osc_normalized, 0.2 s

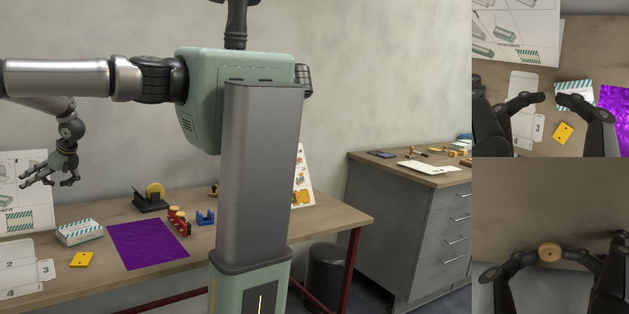R 662 -416 2, 13 8 -99, -29 96 4, 31, tips 0 -25 129, 23 97 134, 0 23 130, -23 89 140. L 423 440 195, 38 20 -90, 7 -98 -19, 14, tips 0 17 129, 23 -103 129, 0 -15 131, -23 -103 129. Base. Camera -857 526 669, 82 -50 -28, -50 -86 7

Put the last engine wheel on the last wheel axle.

[0.000, 0.000, 0.000, 0.000, 0.000, 0.000, 0.74, 0.000, 0.000, 0.000, 0.000, -0.015, 0.008, 0.000, 0.000, 0.000, 0.000, 0.000, 0.000, 0.000, 0.000, 0.000, 0.000, 0.000, 0.000, 0.79, 0.000, 0.000, 0.000, 0.000, 0.000, 0.000, 0.000, 0.000, 0.000, 0.000, 0.000, 0.000, 0.000, 0.000, 0.000]
